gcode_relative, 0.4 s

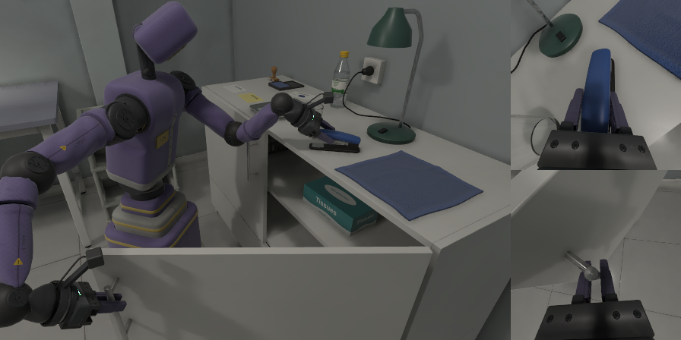R 255 -456 157, 39 65 -65, 86 -51 0, 12. L 580 138 298, 76 33 -56, 7 -90 -43, 36. Camera 629 -755 679, -26 83 -50, 95 30 0

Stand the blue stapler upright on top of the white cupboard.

T1 G91 G1 X0.0 Y0.0 Z0.0 A0.0 B0.0 C0.0 S0.0
T2 G91 G1 X0.0 Y0.3 Z-2.0 A0.0 B0.0 C0.0 S25.6
